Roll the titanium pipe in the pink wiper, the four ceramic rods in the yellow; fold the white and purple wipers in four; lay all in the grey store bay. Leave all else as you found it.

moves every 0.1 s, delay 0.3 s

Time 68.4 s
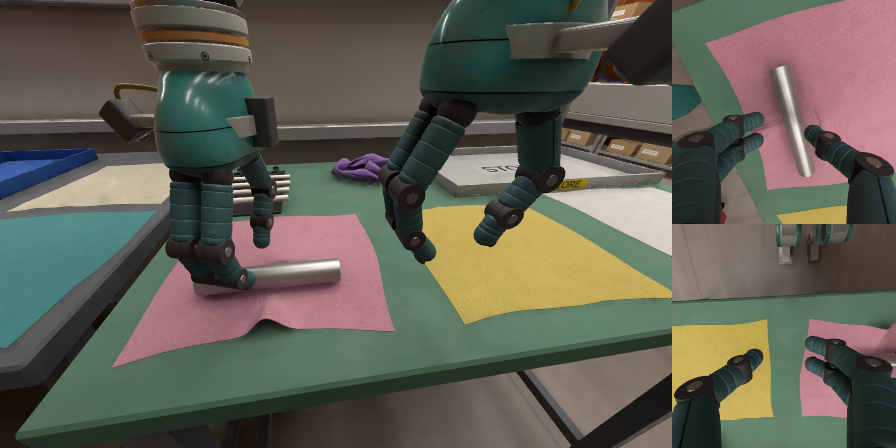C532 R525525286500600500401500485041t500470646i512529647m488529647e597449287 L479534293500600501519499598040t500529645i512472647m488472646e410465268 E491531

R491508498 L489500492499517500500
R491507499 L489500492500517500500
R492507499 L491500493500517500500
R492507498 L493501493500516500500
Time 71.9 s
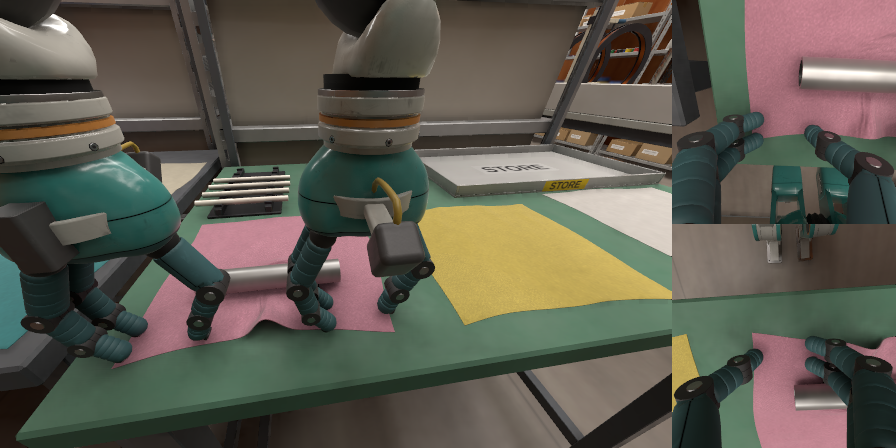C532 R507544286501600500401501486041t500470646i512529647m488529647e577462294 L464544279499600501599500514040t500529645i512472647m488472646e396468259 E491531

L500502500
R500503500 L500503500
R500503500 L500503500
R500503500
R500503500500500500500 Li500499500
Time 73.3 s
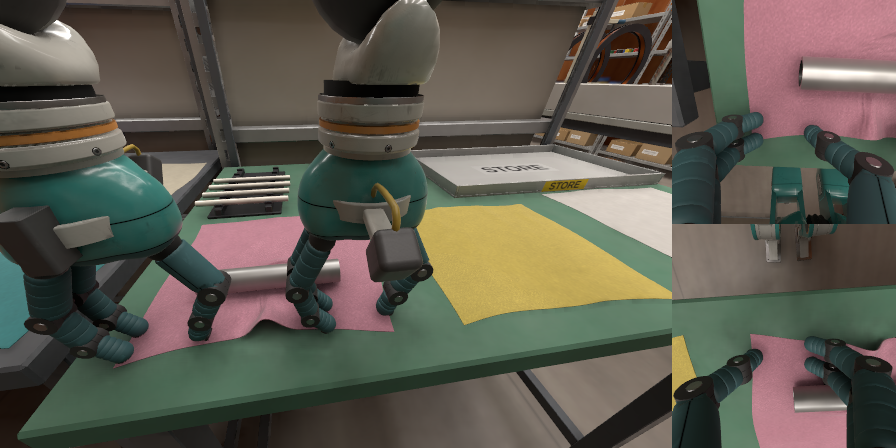C532 R507544286500600500401500486041t500470646i512528646m488528647e577463294 L464545279500600501599500514040t500529645i512472646m488472646e396468259 E491531

Rt500505500i500495500 L500502500t500495500i500505500m500506500
Rt500505500m500495500 Lt500495500
Rt500505500i500495500m500495500 Lt500495500i500505500m500505500
Rt500505500i500496500m500495500 Lt500495500i500505500m500505500
Rt500505500i500496500m500495500 Lt500495500m500505500
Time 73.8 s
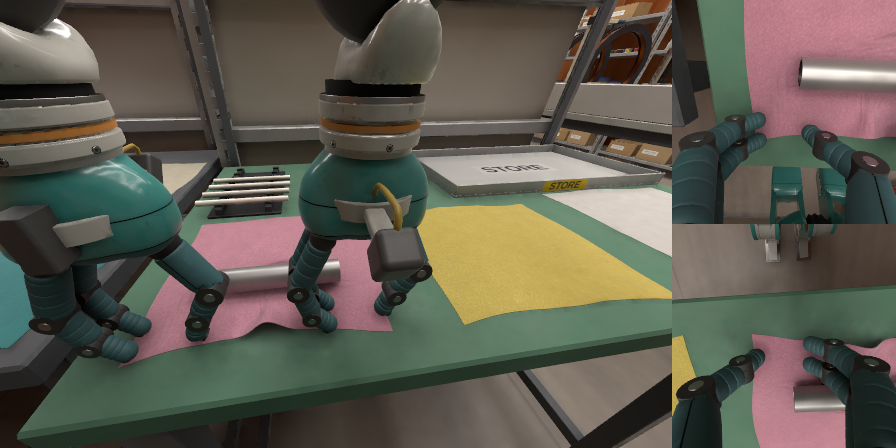C532 R507544286500600500401500486035t500473645i512526646m488526647e577463294 L464544279500600501599500514033t500525646i512475646m488476647e396468259 E491531

Rt500505500i500496500m500495500 Lt500495500i500505500m500505500
R501503500t500505500i500495500m500495500 L499503499499500500500t500494500i500505500m500505500
Rt500505500m500494500 L498503499t500499500m500505500
Rt500505500i500495500 Li500505500m500505500
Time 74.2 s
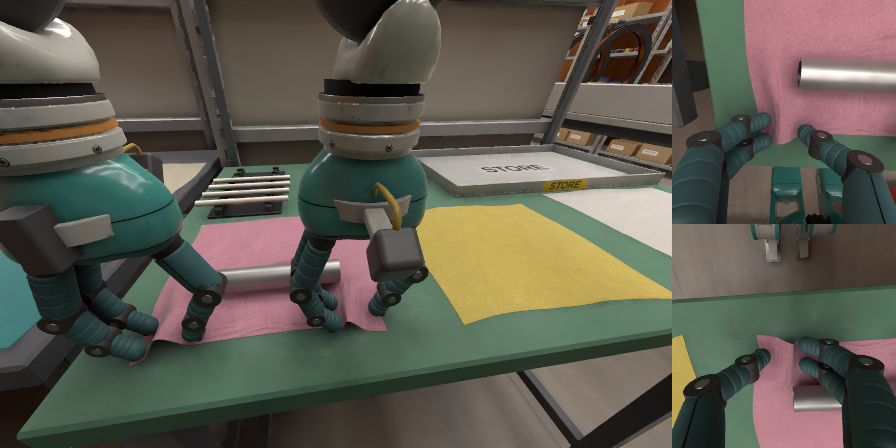C532 R506544286500600500401500486026t500479645i512522646m488522647e577462294 L464544279500600501599500514024t500522646i512480646m488482647e396468259 E491531

Rt500505500i500495500m500494500 Lt500500499i500505500m500505500
R502503500t500505500i500495500m500499499 Li500505500m500505500
Rt500505500i500495500 Li500505500m500505500
Rt500505500i500495500 L499502500t500499500i500505500m500505500
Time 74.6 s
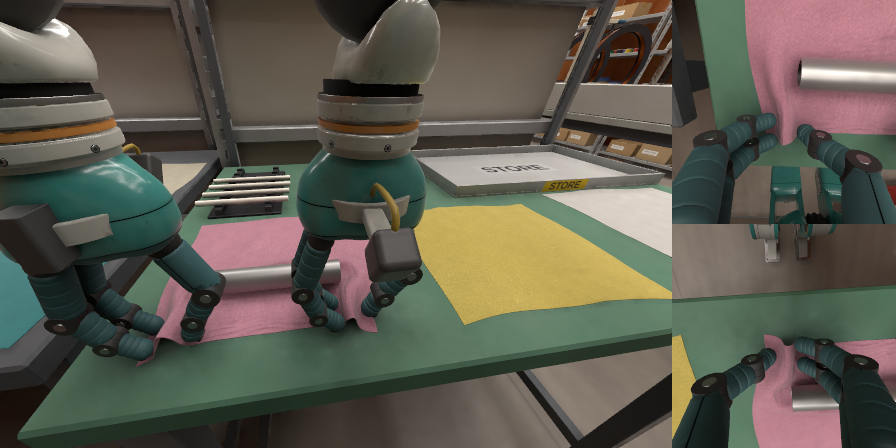C532 R506544286499600500401499486017t500484645i512518647m488520647e577463294 L464544279501600501599499514019t500522646i512485646m488487647e395468259 E491531

Rt500505500i500495500m500499500 Li500504500m500505500
Rt500505500i500499500 Li500505500m500505500
R502502500t500505500 L499503500t500499500i500505500m500505500
Rt500505500 Li500505500m500505500
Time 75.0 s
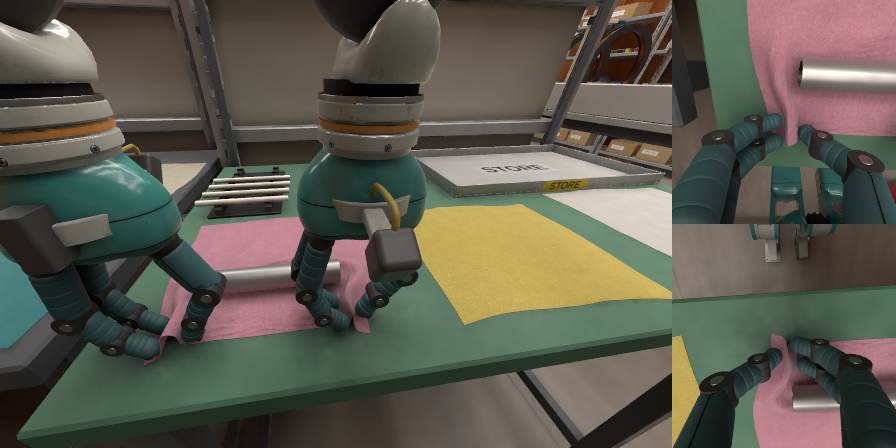C532 R506544286499600500401499486010t500490645i512514647m488520646e577463294 L464544279500600500599500514013t500522646i512491646m488493647e395468259 E491531

Rt500505500 Li500505500
R501503500t500507497i500493498m500493498 Lt500498500i500501500m500501500
Rt500513492i500486495m500486496 Lt500490497i500505497m500506497
Rt500518488i500481492m500482493 Lt500482493i500510494m500511494
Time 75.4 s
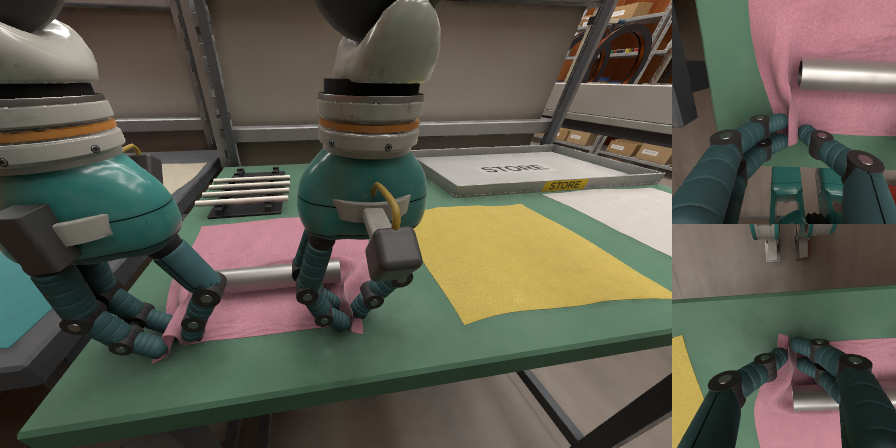C532 R506544286499600500401500486004t500496646i512514647m488520647e577463294 L464544279500600500599499514008t500522646i512496646m488499647e395468259 E491531

Rt500515490i500482493m500486495 Lt500477490i500514492m500515491
Lt500482492m500511493
R502503500 Li500510495m500510494
L499502499
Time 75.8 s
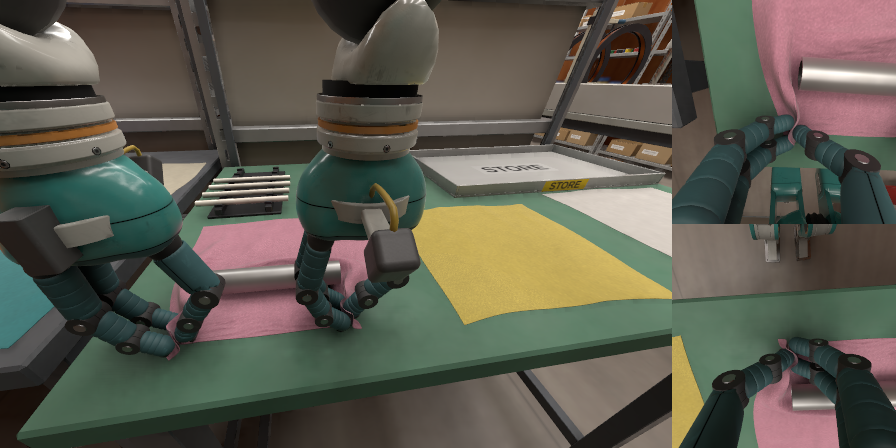C532 R506544286499600500401499486000t500502643i512513646m488513645e577463294 L464545279501600500599499514000t500516644i512502643m488504644e395469259 E491531

R501503500 L500503500
R499503500 L501503500
R499503500 L502503500
R498503500 L502503500
R498503500 L503503500
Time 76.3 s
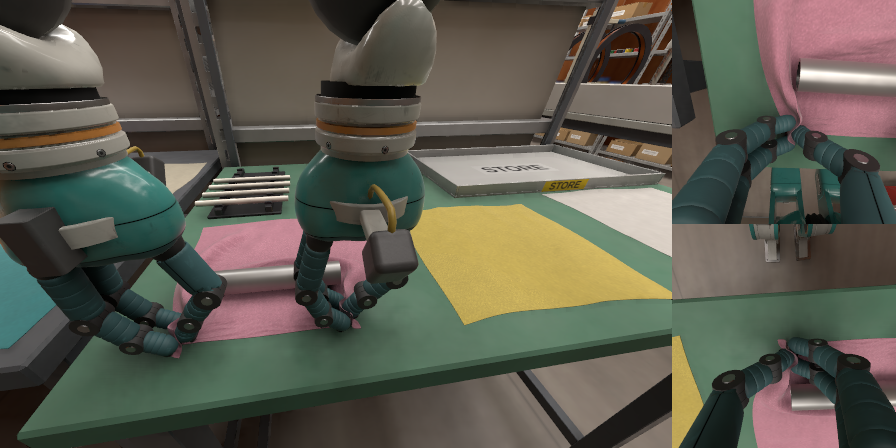C532 R506545286499600500401500486000t500501643i512512646m488513645e577463294 L465545279500600500599500514000t500515643i512503644m488504644e396469259 E491531

R498503500 L503503500
R497503500 L503503500m500511494
R497502499 L503502500
R497502499 L503502500
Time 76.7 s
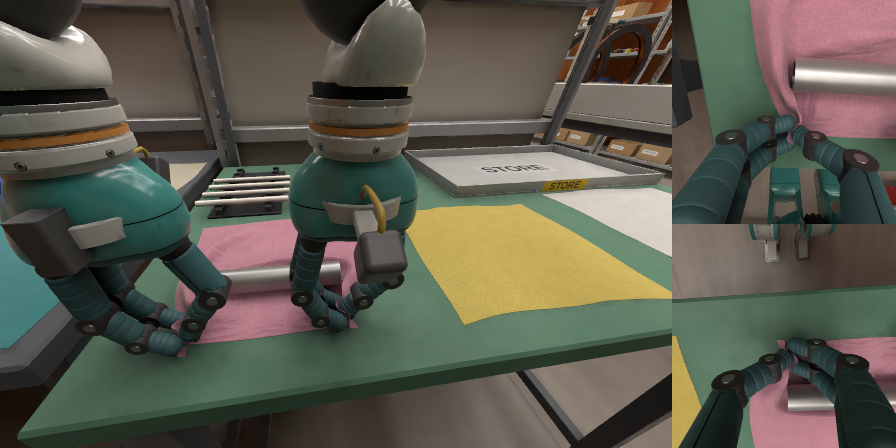C532 R505545286500600500401500486000t500501643i512511646m488513645e576463295 L466545279500600500599500514000t500515643i512502644m488504644e397469260 E491531

R497503499 L503503501
R498502500
R499502500 L501502500
L501502500
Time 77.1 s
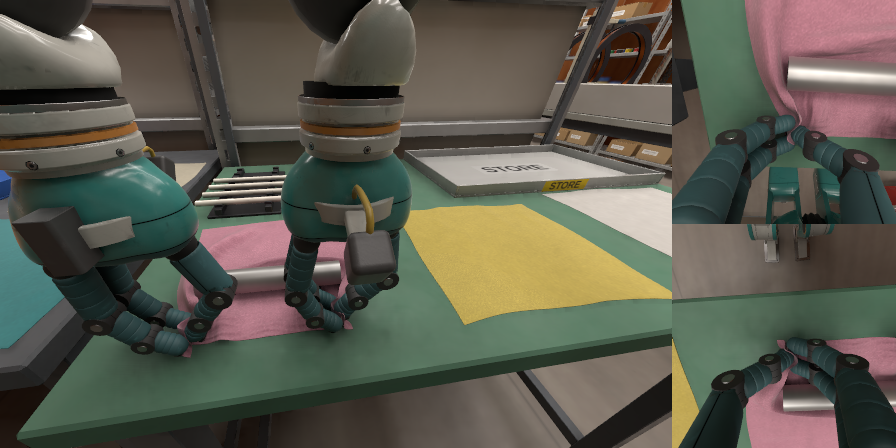C532 R504545285500600500401500486000t500501643i512511646m488513645e575463295 L467545279500600500599500514000t500515643i512502644m488504644e398469260 E491531

R500503500
hold
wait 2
R500502500
hold
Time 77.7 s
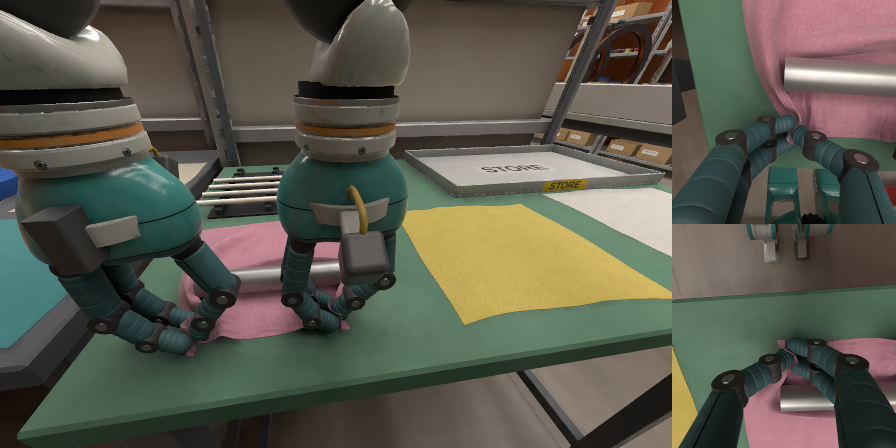C532 R503545285500600500401500486000t500501643i512511646m488512645e574463295 L467545279500600500599500514000t500515643i512503644m488504644e398469261 E491531

hold
R500500500 L500501500
R500498500 L500498501
R500495501 L500495502
R500492502499500500500 L500492502
R500491503498499500500 L500491503498501500500
R500492504497500499500 L500492504497501500500
R499493505497500499500 L500493505497500500500
R499494505497500500500 L499493505496500499500
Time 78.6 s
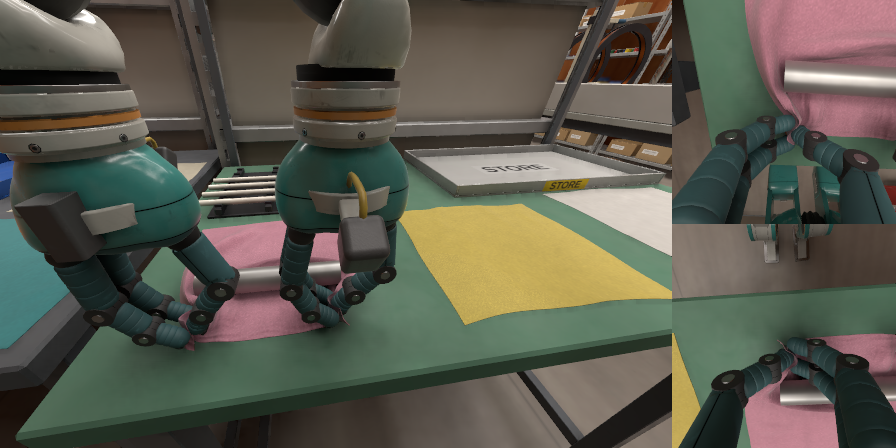C532 R503542286500600500401500486000t500501643i512511646m488512645e574462295 L467543280500600500599500514000t500515643i512503644m488504644e398468261 E491531

R499494506496500500500 L499493506496500499500
R499495507496500499500 L499494507497500499500
R499496507496500499500 L500495507497500499500
R499496508497500499500 L499496507496500500500
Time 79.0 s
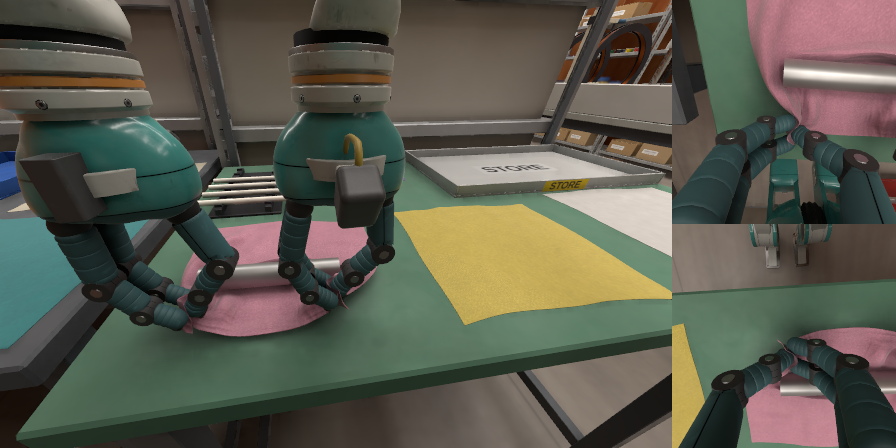C532 R503539288501600495401500486000t500501643i512511646m488512645e575461294 L467539282501600495599500513000t500515643i512503644m488504644e399466261 E491531

R499496508497500500500 L499496508496500500500
R499497508497500500500 L499496509497500499500
R499498508496500499500 L499497509497500499500
R498498509496500499500 L499498508496500500500
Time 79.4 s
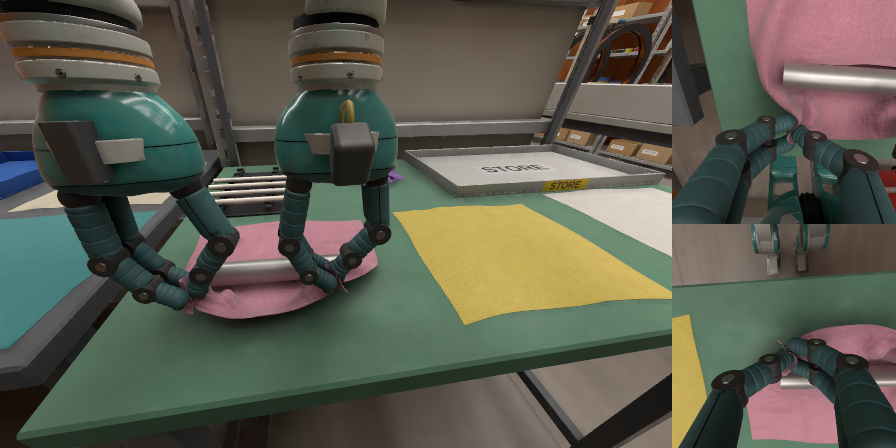C532 R502537291502599490401500486000t500501643i512511646m488512645e574461295 L466537285501599490599500513000t500515643i512503644m488504644e399466262 E491531

R499499509497500500500 L499499509496500500500
R499500509497500500500 L499499509497500499500
R499500509497500499500 L499500509497500499500
R499501509497500499500 L498501509497500500500
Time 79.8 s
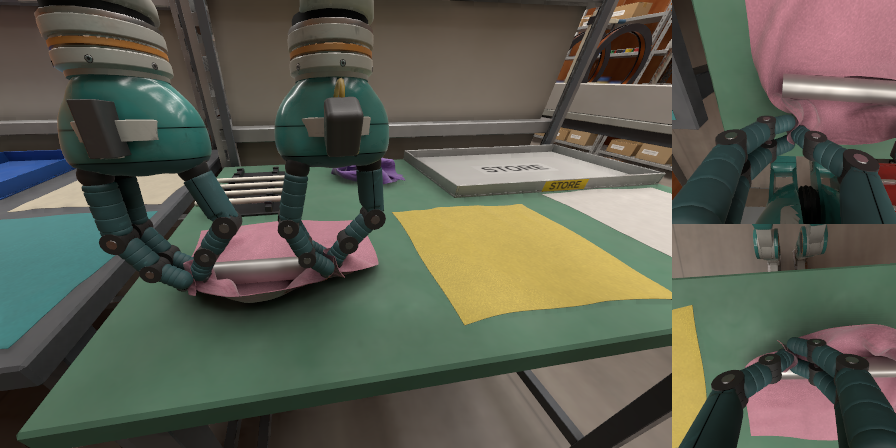C532 R502535294503599484401500486000t500501643i512511646m488512645e573461295 L466535288502599485599500513000t500515643i512503644m488504644e401466263 E491531

R499502509497500499500 L499502509497500500500
R499502509497500500500 L499502508497500499500
R499501507498500500500 L499502506497500499500
R499501504 L499502505
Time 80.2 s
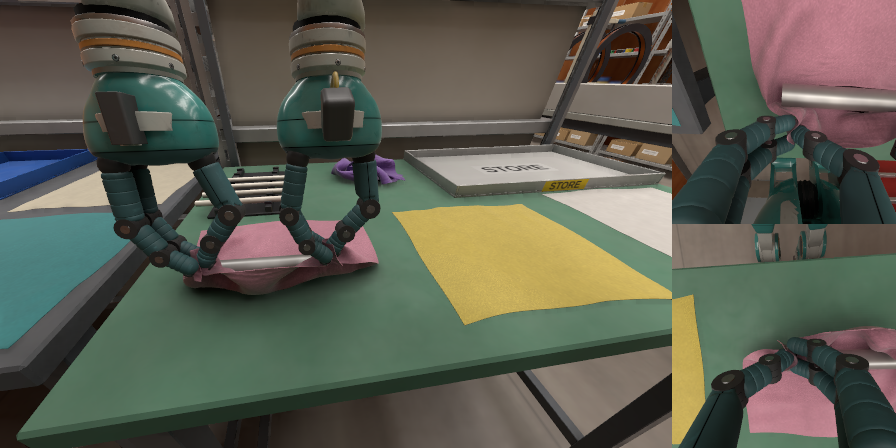C532 R501535298503598480401501486000t500501643i512511646m488512645e571463295 L465535292503598480599500513000t500515643i512503644m488504644e403467264 E491531

R499501502499500500500
hold
hold
hold
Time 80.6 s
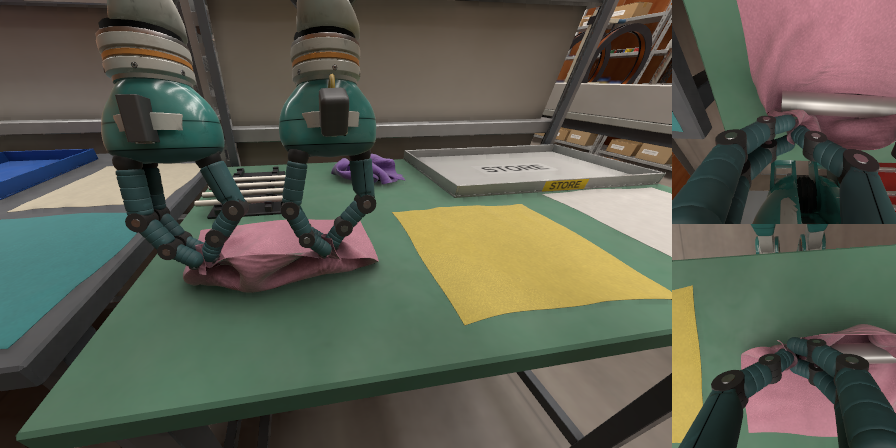C532 R501536301504597477401500486000t500501643i512511646m488512645e569464295 L465536295504597476599499513000t500515643i512503644m488504644e405468265 E491531

L499500501
R502500501 L498500501499500500500
R503500503499500500500 L497500502
R503501504 L497500502499500500500
R503501504499500499500 L496500502499500500500
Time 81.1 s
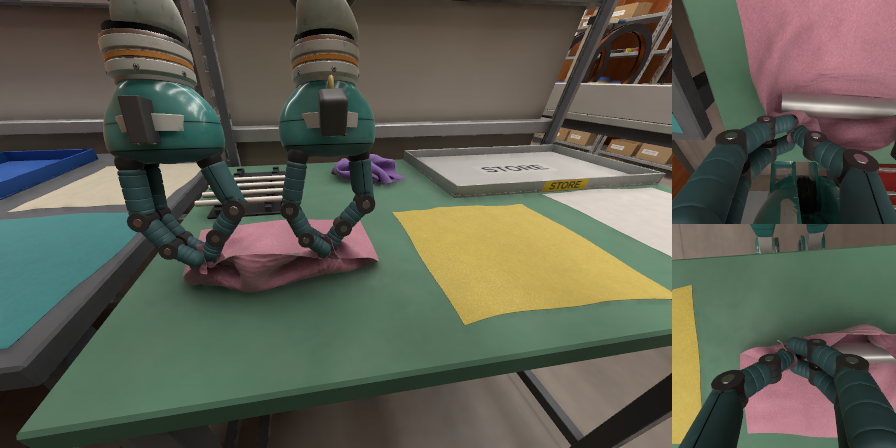C532 R501536301504597476401500486000t500501643i512511646m488512645e569464295 L465536295504597476599500513000t500515643i512503644m488504644e405468265 E491531

R503500504498500499500 L495500503498500500500
R503500504 L495500504
R503500504499500500500 L496500503499500500500
R503500505499500500500 L496500503499500500500
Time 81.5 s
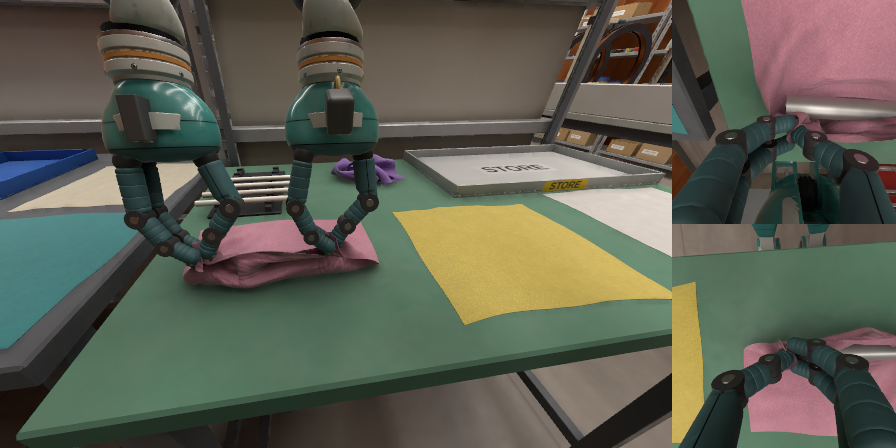C532 R502536303504597474401501486000t500501643i512511646m488512645e569465295 L463536296504597474599500513000t500515643i512503644m488504644e405468265 E491531

R503500505498500500500 L496500504498500500500
R503500505 L496501504
R500500500500500500500 L500500500500500500500
Lt500483493
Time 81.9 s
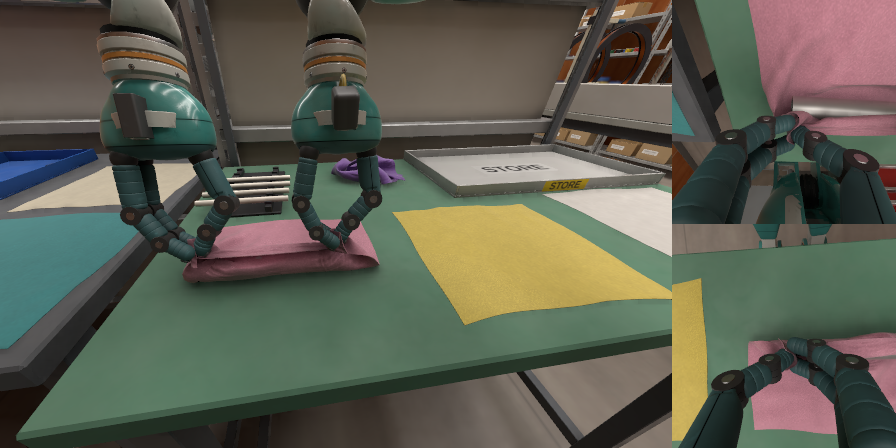C532 R503536304504596473401500486000t500501643i512511646m488513645e570465295 L461536298504596473599500513000t500515643i512503644m488504644e405468265 E491531

hold
R501500500
hold
Li500511494
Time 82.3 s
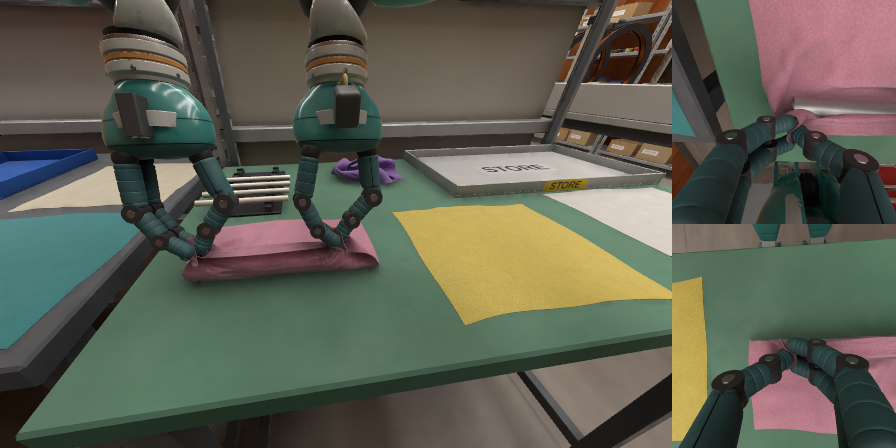C532 R503536305504596471401500486000t500501643i512511646m488513645e570466295 L461536298504596472599500514000t500515644i512502644m488504644e405468265 E491531

hold
R500500501499500499500 L499500501498500500500
R500500503497500499500 L499500502497500499500
R500501505495500499500 L500501504496500499500t500483492
R499501506494500499500 L499501506494500499500
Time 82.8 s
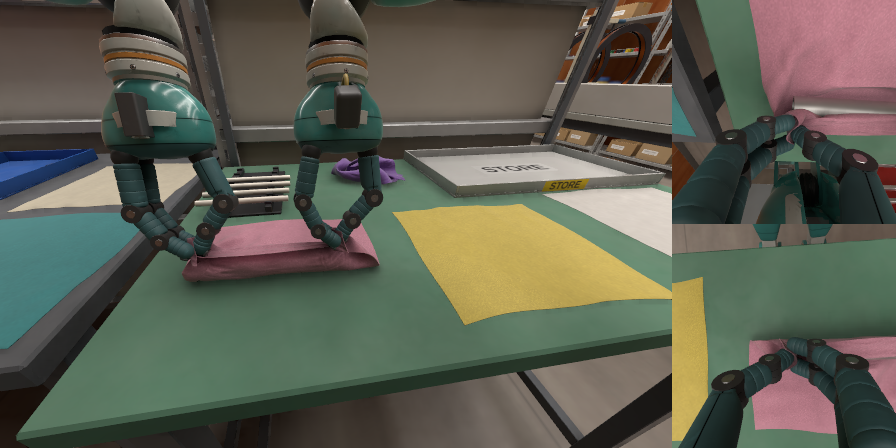C532 R503536305504596472401500486000t500501643i512511646m488513645e570466295 L461536298504596472599500513000t500515644i512502644m488504644e405468265 E491531

R499501506494500498500 L499501507494500499500
R499501507494500499500 L500501507494500499500
R499502507494500499500 L500501507494500499500
R499502506494500499500 L500501506493499499500
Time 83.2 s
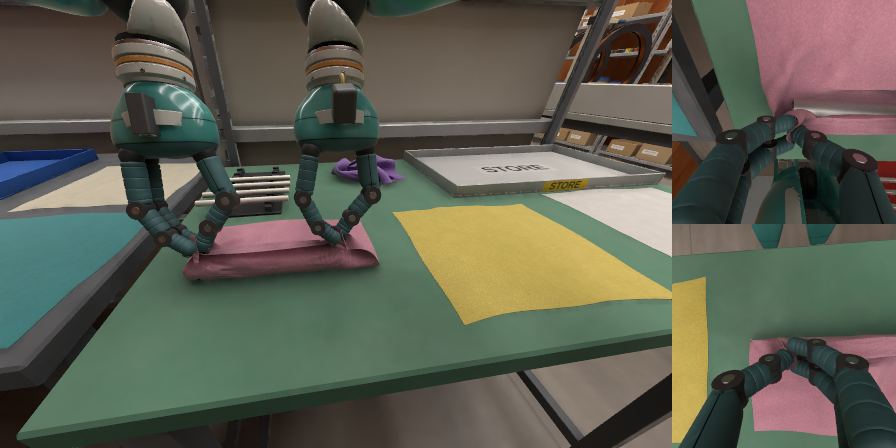C532 R503536307506593464401501486000t500501643i512511646m488513645e565468295 L461536300506593464599499514000t500515644i512502644m488504644e409470268 E491531

R499502506494500499500 L499502506493500500500
R498502507494500499500 L499502507494500499500
R498503507494500498500 L500503507494500499500
R499504507494500498500 L500504506494500499500
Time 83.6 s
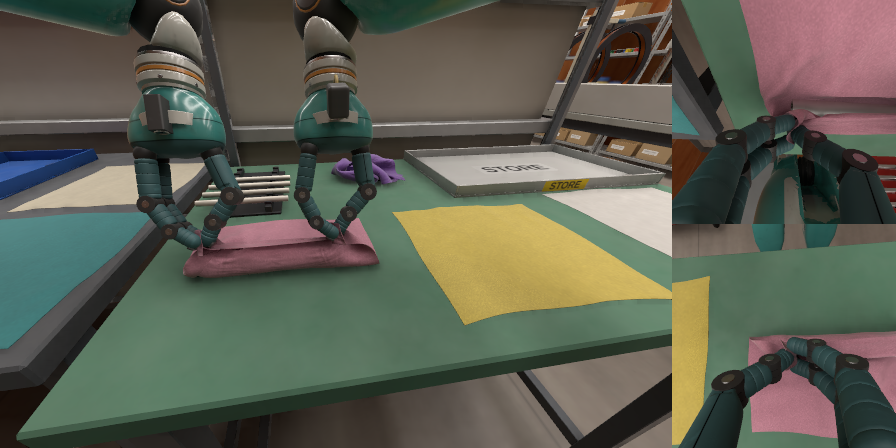C532 R503536309507590457401501486000t500501643i512511646m488512645e561470295 L461536302507590457599499514000t500515644i512502644m488504644e413472269 E491531

R499505507494500499500 L499505506494500499500
R499505506494500499500 L499505507494500499500
R499504505495499499500 L500504505495500500500
R499503504497500499500 L500503503497500500500
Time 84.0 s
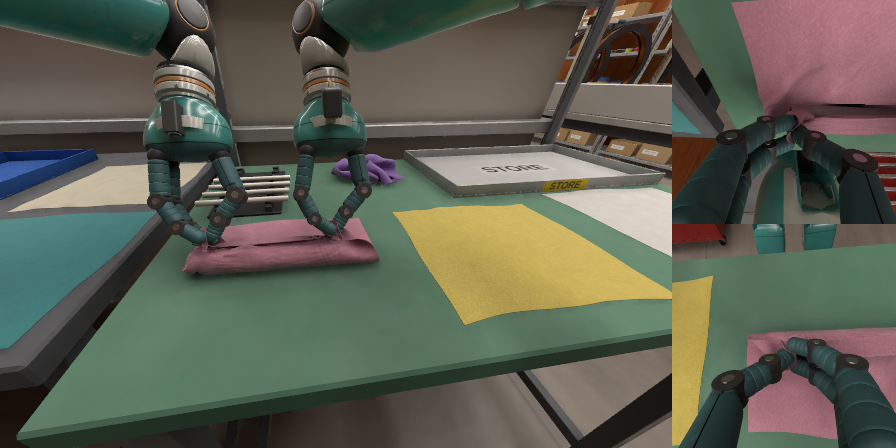C532 R502537312509585448401502486000t500501643i512511646m488512645e552474294 L460537305509585448599499514000t500515644i512502644m488504644e420475272 E491531

R500502502499500500500
L500501501
hold
hold
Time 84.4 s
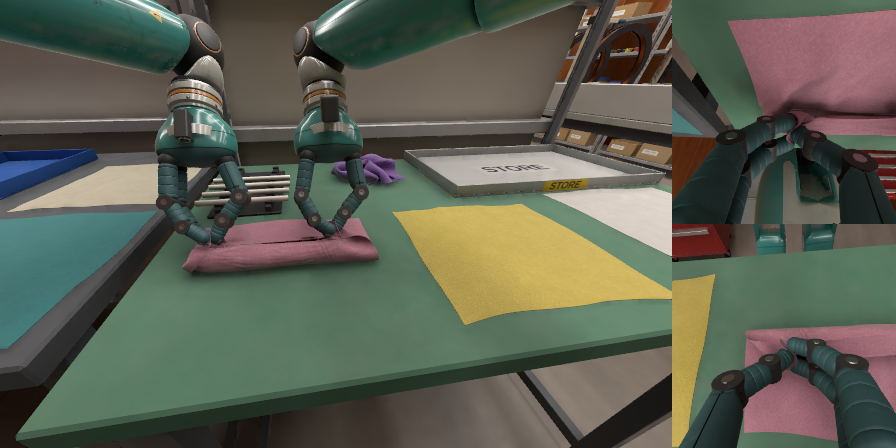C532 R501539314510581442401502486000t500501643i512511646m488512645e542477291 L460539307510581442599499515000t500515644i512502644m488504644e428477274 E491531

R499501501 L500501501
L500502501
R499502502 L500503502
R500503503 L499503503
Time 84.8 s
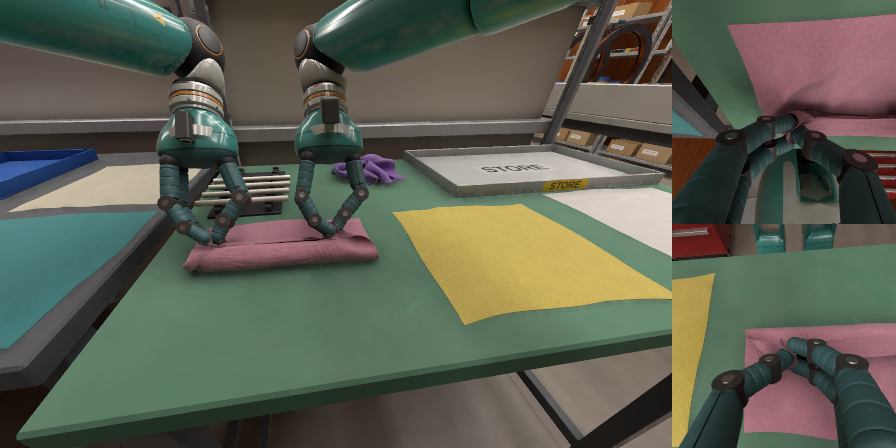C532 R501539314510581442401502486000t500501643i512511646m488512645e542478291 L460539308509581442599499515000t500515644i512502644m488504644e429477274 E491531

R500504502499500500500 L500503503
R499504502 L500504502
R499504503 L500504502
R499504503 L500504502
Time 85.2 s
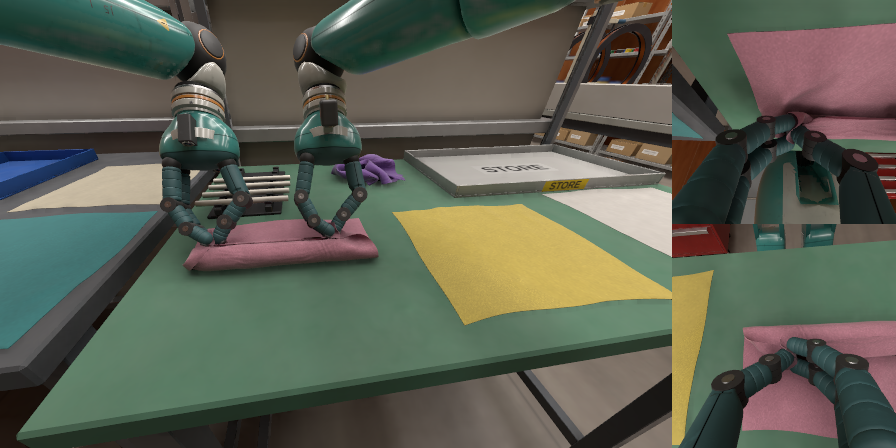C532 R501540315510581442401502486000t500501643i512511646m488512645e540478291 L460540309509581442599499515000t500515644i512502644m488504644e430478274 E491531

R500503502 L500503502
R500502501 L500503502
hold
L500501500
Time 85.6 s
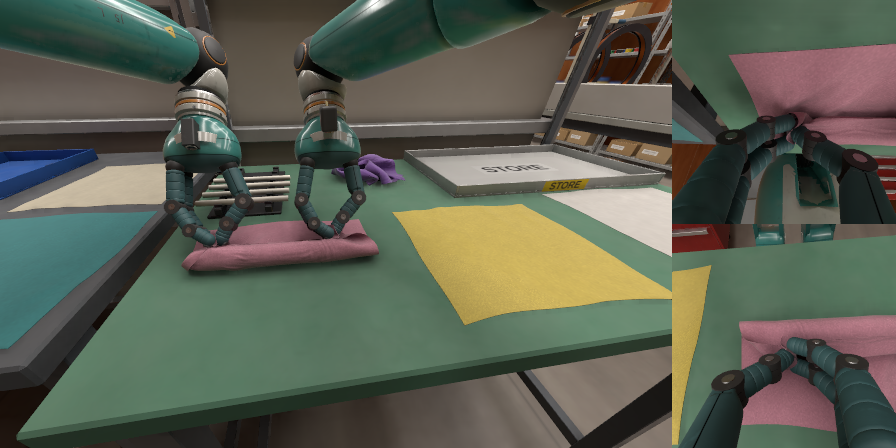C532 R501542316510580441401501486000t500501643i512511646m488512645e534480288 L460542310509581442599499515000t500515644i512502644m488504644e432479275 E491531

hold
Rt500510494i500488495m500493497
Rt500504498i500493498m500497499
Rm500498499 Lm500511494
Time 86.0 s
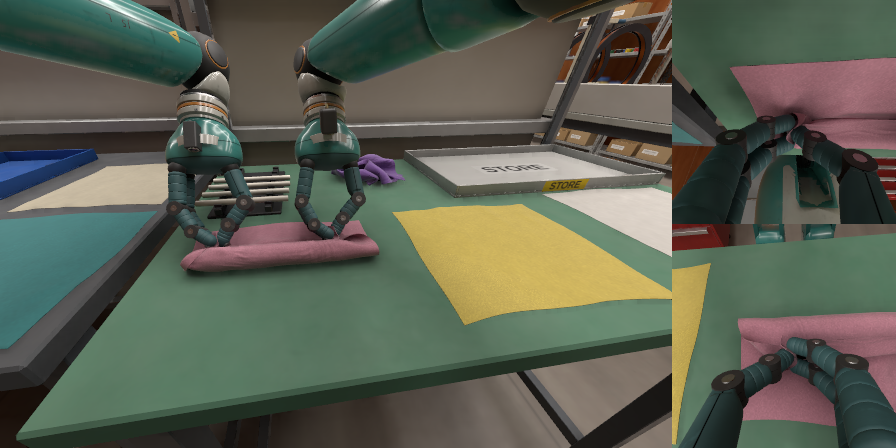C532 R501542316510580441401501486000t500501643i512511646m488512645e532481287 L460542310509581442599499515000t500515644i512502644m488504644e434479275 E491531

Rt500497500i500498499m500501500 Lt500489495i500502497m500502497
Rt500485502i500506500m500506501 Lt500500499i500487501m500486501
Rt500477502i500511500m500510501 Lt500508502i500476503m500475503
Rt500479502i500512501m500509501 Lt500512503i500476503m500474503
Li500484502
Lt500504500i500493500m500492500
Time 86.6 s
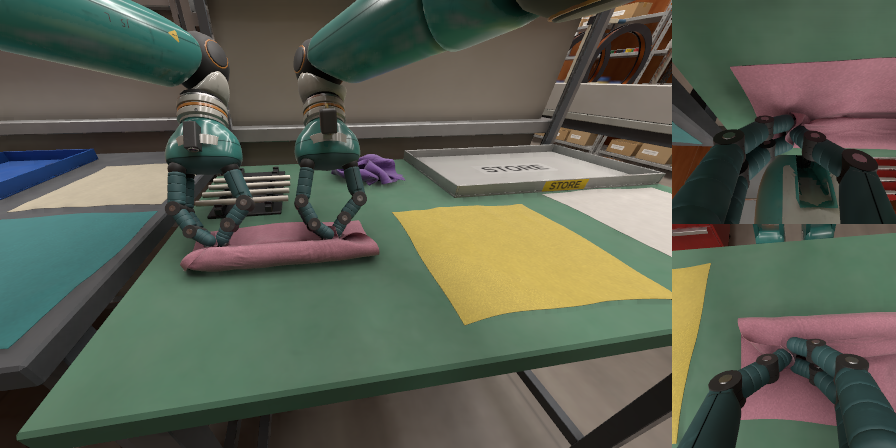C532 R501542316510580441401501486000t500496644i512511646m488514645e532481287 L460542310509581442599499515000t500513643i512500644m488501644e434479275 E491531

Lt500501500i500498500m500498500
hold
R501500501 L499500500
R502500501 L498500500
